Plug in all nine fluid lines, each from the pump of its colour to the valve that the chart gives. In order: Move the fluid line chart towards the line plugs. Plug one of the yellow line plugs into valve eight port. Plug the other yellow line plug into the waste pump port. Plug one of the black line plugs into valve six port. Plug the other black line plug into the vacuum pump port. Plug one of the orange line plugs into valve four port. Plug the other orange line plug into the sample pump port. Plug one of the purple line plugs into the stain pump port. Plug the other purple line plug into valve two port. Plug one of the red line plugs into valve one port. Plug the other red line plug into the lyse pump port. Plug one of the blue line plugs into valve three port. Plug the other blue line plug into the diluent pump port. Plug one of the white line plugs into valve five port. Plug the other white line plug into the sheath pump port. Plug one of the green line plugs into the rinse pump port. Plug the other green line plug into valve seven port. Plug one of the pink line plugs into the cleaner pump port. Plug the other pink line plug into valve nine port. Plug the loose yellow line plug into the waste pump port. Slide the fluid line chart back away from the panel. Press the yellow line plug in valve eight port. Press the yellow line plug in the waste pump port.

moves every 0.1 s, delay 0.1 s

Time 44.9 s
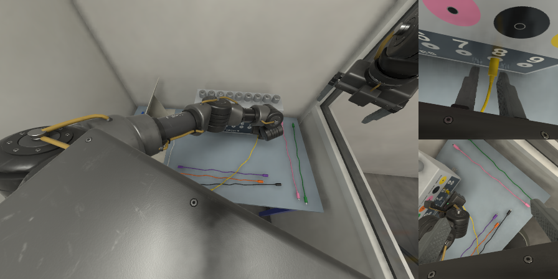C558 R592572324523594525575500434110e609483260 L568662371507581558599500487025e503585333 E528558

R467544504504466499500e511523514 L446484504491511502500
R466544502504465499500 L440487504493513502500
R465544500503465500500 L439488503495514501500
R464543497503466500500 L439489502497513501500e433485531
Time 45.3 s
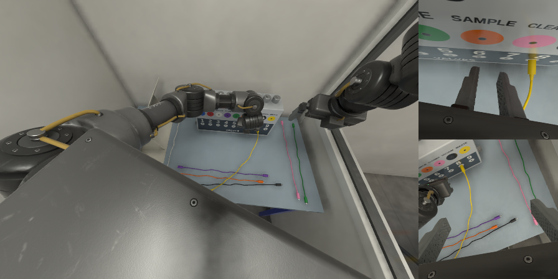C558 R580589325510592538597500475110e614492265 L548656372514587548596500472025e482585347 E528558

R463543496503467501500 L438488500499512501500e435471530
R461543494503467501500 L436487498499510501500e437463526
R460543492502467501500 L435486495498508501500e436471517
R459542490502468501500 L435484494498505501500e439472511
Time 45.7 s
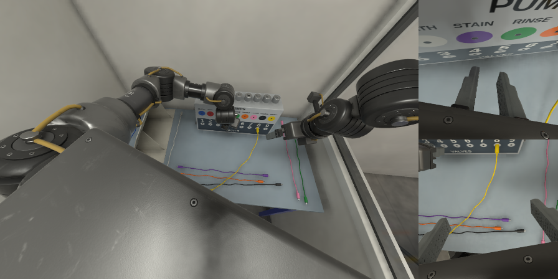C558 R565606323491591541598501520110e617506272 L523651372520587544591500458025e455576359 E528558

R459541489502468501500 L435484492497504502500e441473506
R459541487501468501500 L434483490496502503500e441474502
R459541486501469500500 L437483489495501503500e443475497
R459541484501469500500 L438483489494500504500e446470495
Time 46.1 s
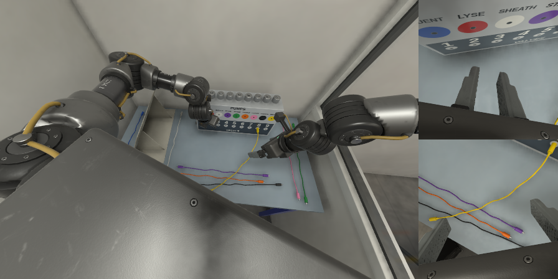C558 R549623319474590534580501560110e618523280 L498644369520589540588501453025e432566362 E528558

R459541483501469501500 L447486490493500504500e454473493
R461541482500469501500 L461490492494500504500
R462542481500468502500 L477495495495500503500
R464542480500468502500e479539514 L490498498
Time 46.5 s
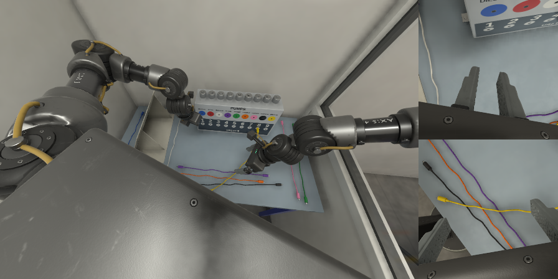C558 R533639312461590521548500588110e613540287 L480639365516593533588501453025e414557359 E528558

R466542479501469503460e476536513
R466543478501468504460e475541510
R467543477501468505460e477548505
R468543476500468505460e477552501
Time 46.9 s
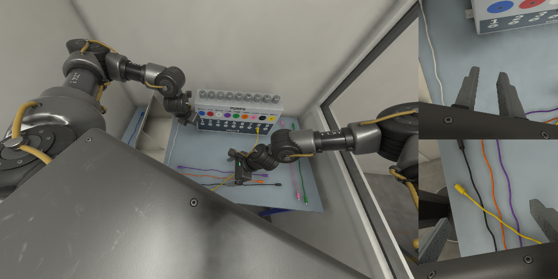C558 R519657304452588502506501600100e603556292 L478639365516594532588501453025e411556358 E528558

R471542476500470506460e474548500
R474538478499472507460e471538501
R480532481499477506472
R487521487499485504500
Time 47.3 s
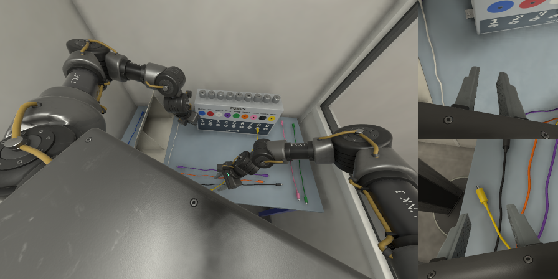C558 R508672295448583481467500594042e593574293 L478639365515594532588501453025e411556359 E528558

R493512493500491502500
R498504498
hold
hold
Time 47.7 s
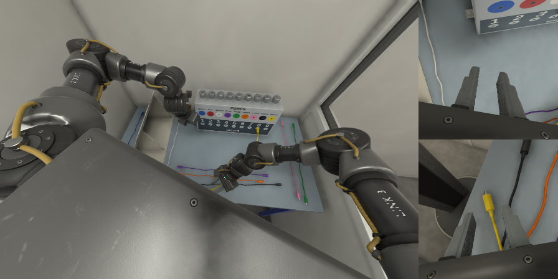C558 R505677292448582475456500590036e586579294 L478639365516594532588501453025e412556358 E528558

hold
R493502497500496500485
R486504494500493500500e483507502
R485508493500494500500e484514499
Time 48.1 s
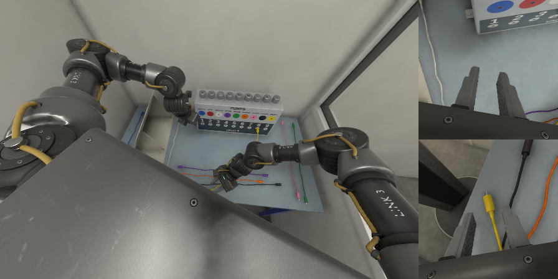C558 R503677291449582474453500588035e585579294 L478639365515594532588501453025e411556359 E528558

R489511495e490516496
R495513497e493514496
R497512498
R499509499
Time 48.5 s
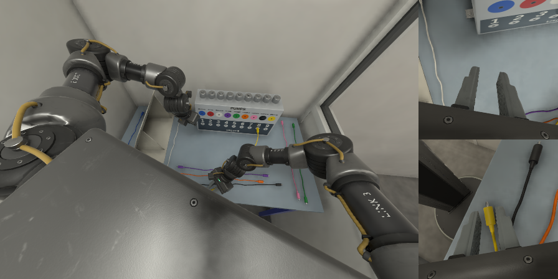C558 R500682290450582472450500587021e581584293 L478639365516594532588501453025e412556359 E528558

R499506499
R500503500
hold
R500500500
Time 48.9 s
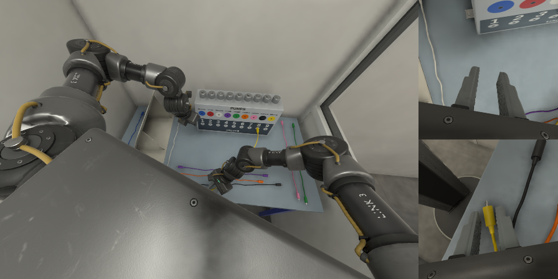C558 R500684290450582472450500587021e580586292 L478639365516594532588501453025e412556358 E528558

R500500500500500500492
hold
hold
hold
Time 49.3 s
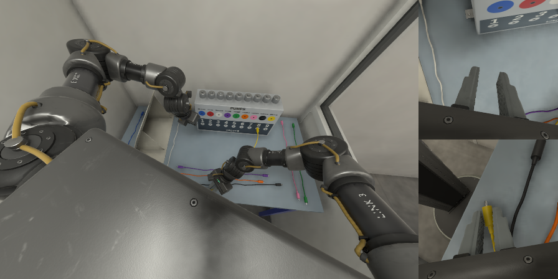C558 R499684290450582472450500587013e579586292 L478639365516594532588501453025e411556358 E528558

hold
R500501499
R500502499
R500503500
R500503500
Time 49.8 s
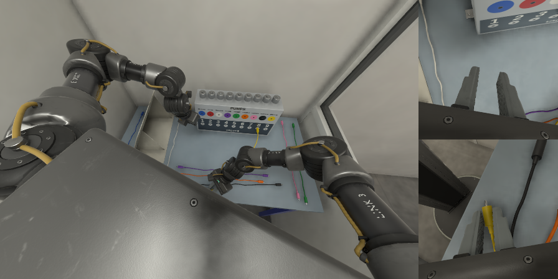C558 R499685289450582472450500587013e579586292 L478639365516594532588501453025e411556358 E528558

R500503500
hold
R500502500
R500501500500500500493
R500501500500500500493
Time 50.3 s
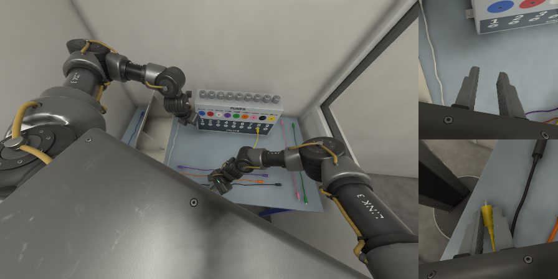C558 R499685290450582472450500587013e579587292 L478639365516594532588501453025e411556359 E528558

R500501500500500500493
hold
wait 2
R501492502500506500500
R503481506500513500500
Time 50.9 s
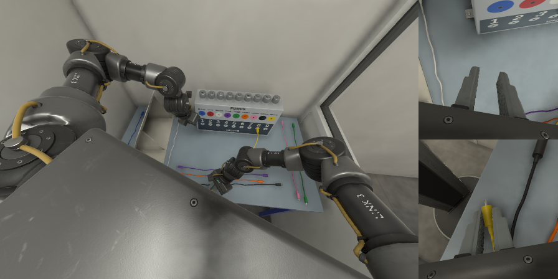C558 R499685290450582472451500587012e579587292 L478639365516594532588501453025e411556359 E528558

R512469515500523500500
R522464524500529500500
R532464533500532500500
R537468538500532500500
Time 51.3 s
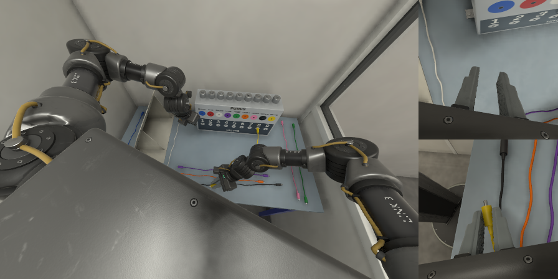C558 R505673296444582489481500598012e592583289 L478639365516594531588501453025e411556358 E528558

R542473542500533499500
R544477544500533499500
R546480546500533498500
R546483546500532498500
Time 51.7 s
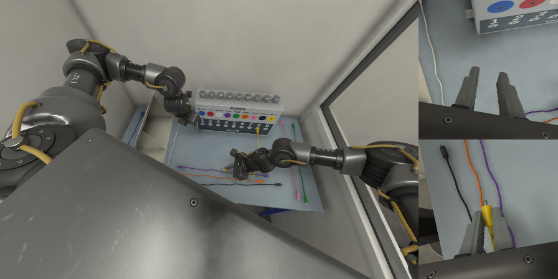C558 R522663313446583514525500597012e609577283 L478639365516594531588501453025e411556358 E528558

R547485546499532498500
R548485546499532498500e514486494
R548485545499533498500e510486497
R549485545500533498500e507486499
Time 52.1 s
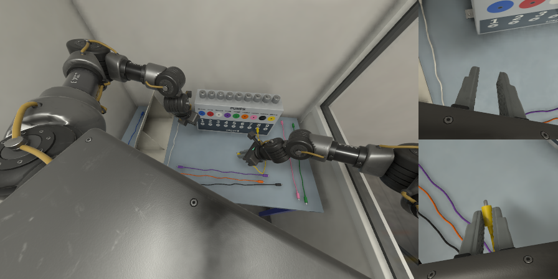C558 R540657331458584534564500577012e617572279 L478639365516594532588501453025e411556359 E528558

R549487544500532498500
R550486544500532499500
R551486544501532500500
R551486542502532500500
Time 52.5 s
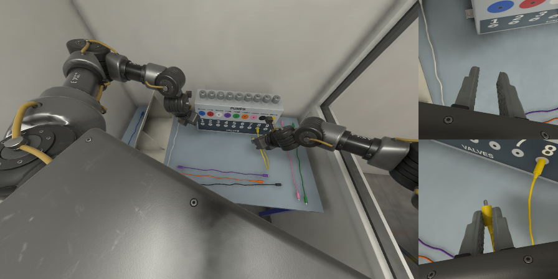C558 R560651349478585548591500542012e620568278 L478639365516594532588501453025e411556359 E528558

R550487541503531500500
R547486540503530501500
R536489533503524500500
R523493524503517499500
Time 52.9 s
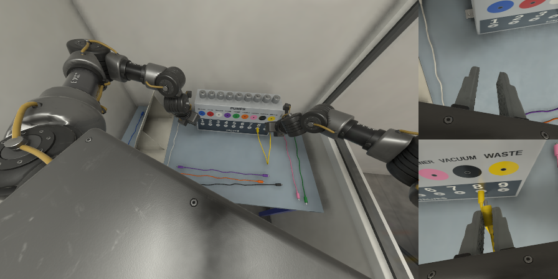C558 R579646365499583555600501501012e618566280 L478639365515594532588501453025e411556359 E528558

R510497513502509499500
hold
R500500500
hold
